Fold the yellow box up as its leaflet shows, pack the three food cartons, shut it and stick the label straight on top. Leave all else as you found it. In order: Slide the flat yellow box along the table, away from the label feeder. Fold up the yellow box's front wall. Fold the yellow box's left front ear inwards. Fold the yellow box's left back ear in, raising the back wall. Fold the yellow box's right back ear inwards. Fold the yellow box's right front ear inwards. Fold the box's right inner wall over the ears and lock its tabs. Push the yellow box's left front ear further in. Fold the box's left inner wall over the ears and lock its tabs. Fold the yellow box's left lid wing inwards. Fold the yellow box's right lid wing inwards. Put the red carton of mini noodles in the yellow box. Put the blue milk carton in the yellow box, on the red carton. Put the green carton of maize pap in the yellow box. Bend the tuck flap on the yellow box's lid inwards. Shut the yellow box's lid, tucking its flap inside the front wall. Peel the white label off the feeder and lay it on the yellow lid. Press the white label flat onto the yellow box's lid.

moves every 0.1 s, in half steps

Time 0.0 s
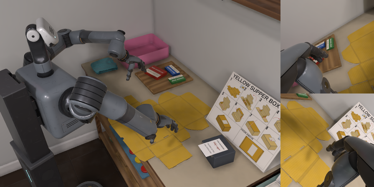C537 R509738484500600500573500569096t517487622i529606624m506607625r482607621e455627417 L481725585500600500426500432096t517513622i529394623m506393625r482393621e385679615

hold
R500496500 L500496500
R500484500e500484500 L500484500e500484500
R500468500e503466499 L500468500e500466500
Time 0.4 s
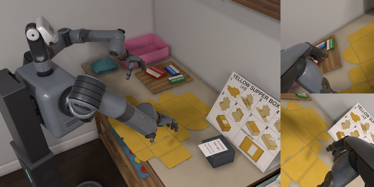C537 R509735484500600500573500569096t517487622i529606624m506607625r482607621e454626417 L481722585500600500426500432096t517513622i529394623m506393625r482393621e385678615

R498456499e500456500 L500454500e500456500
R498448499e490454501 L498448499e500454500
R500448500e489458498 L498450499e500456500
R499458502e498460499 L499458502e500458500
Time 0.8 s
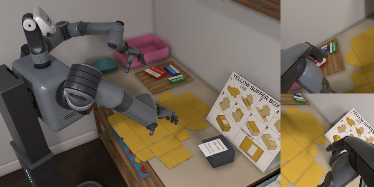C537 R509726484500600501573500569096t517487622i529606623m506607625r482607621e453616417 L481712585500600500426500432096t517513622i529394623m506393625r482393621e385668615

R500464500e502460501 L502462501e500462500
R500462500e500460500 L502462501e500462500
R500460500e500460500 L500460500e500460500
R500460500e500460500 L498460499e500460500
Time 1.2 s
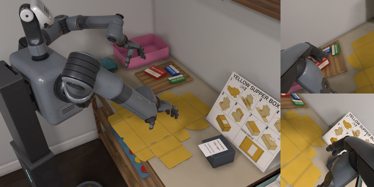C537 R509716484500600501573500569096t517487622i529606623m506607625r482607621e453607417 L481703585500600500426500432096t517513622i529394623m506393625r482393621e385659615

R498464499e504462500 L498464499e500462500
R498476499e514466500 L500476500e500468500
hold
hold
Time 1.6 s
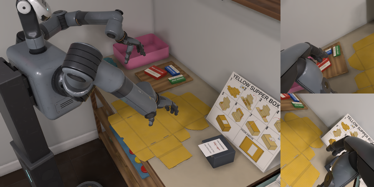C537 R509712484500600501573500569096t517487622i529606623m506607625r482607621e455601417 L481699585500600500426500432096t517513622i529394623m506393625r482393621e385653615

L500500500
hold
hold
R500498500 B499500498
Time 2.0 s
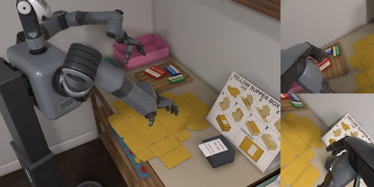C537 R509712484500600500573500569096t517487622i529606623m506607625r482607621e455601417 L481698585500600500426500432096t517513622i529394623m506393625r482393621e385653615

B494500488
B486500471
R497498493 B478501453
L496494488 B472502442
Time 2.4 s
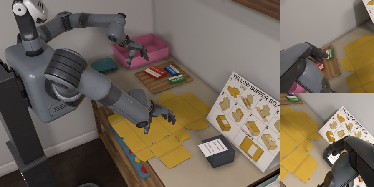C537 R505712471499600500578501563096t517487622i529606623m506607625r482607621e445601408 L484699575499600499421499438096t517513622i529394623m506393625r482393621e391653611

B470502439
B472501445
B477501457
B485500472
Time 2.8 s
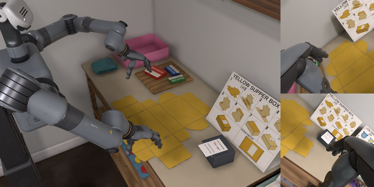C537 R487712440500600501588499548096t517487622i529606623m506607625r482607621e420601391 L486698545500600500411500454096t517513622i529394623m506393625r482393621e402653601

L505504510 B494500489
R507502507 L505504508
R507502504
hold
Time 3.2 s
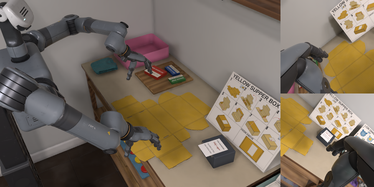C537 R488712440500600501588500547096t517487622i529606623m506607625r482607621e417601390 L487699546500600500411499454096t517513622i529394623m506393625r482393621e402653599

hold
hold
hold
hold
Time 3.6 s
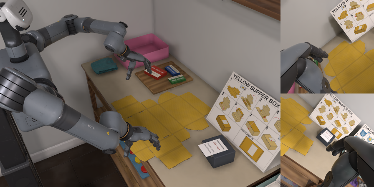C537 R487712440500600501588500547096t517487622i529606623m506607625r482607621e418601390 L486698545500600500411500454096t517513622i529394623m506393625r482393621e402653600

hold
L500500500
L497502493494500501500
L494504484487498501500
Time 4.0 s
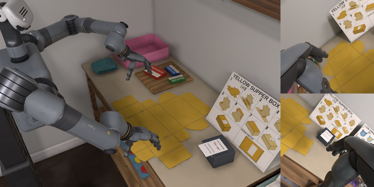C537 R487712440500600501588500547096t517487622i529606623m506607625r482607621e418601390 L487699545499600498411498454096t517513622i529394623m506393625r482393621e402653600

L491508473477496502500e497504501
L488512464469494504500e492506505
L486510455461490506500e488514507
L484506447452488508500e491514504
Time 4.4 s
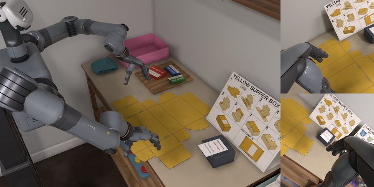C537 R487712440500600501588500547096t517487622i529606623m506607625r482607621e417601390 L483701534497596471414482451096t517513622i529394623m506393625r482393621e401655600

L482500439444484509500e486516508
L481490433435478513500e483522508
L483478430428474516500e480526509
L487464435421468521500e479526508
